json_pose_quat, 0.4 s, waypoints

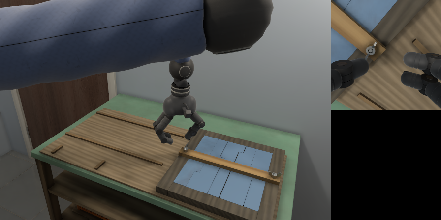R 744 -301 97, 0 0 -100, -85 53 0, 45, tips 0 -35 161, 15 32 161, -15 33 161. Base. Camera 133 -842 648, 63 62 -47, 71 -70 1
{"arm": {"position": [0.744, -0.301, 0.097], "rotation": [0.001, -0.485, 0.875, 0.002], "gripper": 0.045, "thumb": [0.000, -0.035, 0.161], "index": [0.015, 0.032, 0.161], "middle": [-0.015, 0.033, 0.161]}, "base": [0.000, 0.000, 0.000]}

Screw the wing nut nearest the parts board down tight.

{"arm": {"position": [0.760, -0.319, 0.094], "rotation": [0.003, -0.373, 0.928, -0.001], "gripper": 0.029, "thumb": [0.000, -0.027, 0.159], "index": [0.015, 0.023, 0.160], "middle": [-0.015, 0.023, 0.160]}}
